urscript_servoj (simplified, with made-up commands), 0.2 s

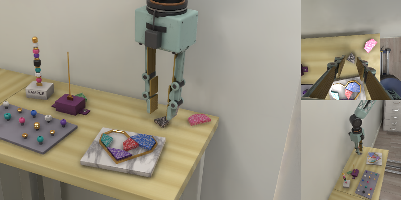R joints -37 54 85 0 42 49, 742 545 51, 0 0 -100, -20 -98 0, 44. Torso joints 154. Camera -129 234 560, 82 32 -47, 38 -92 3
servoj([-0.6541, 0.9368, 1.4770, -0.0036, 0.7276, 0.8622])
rq_move(192)
set_torso([0.154])

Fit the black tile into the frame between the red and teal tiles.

servoj([-0.6531, 0.9461, 1.4782, -0.0041, 0.7167, 0.8625])
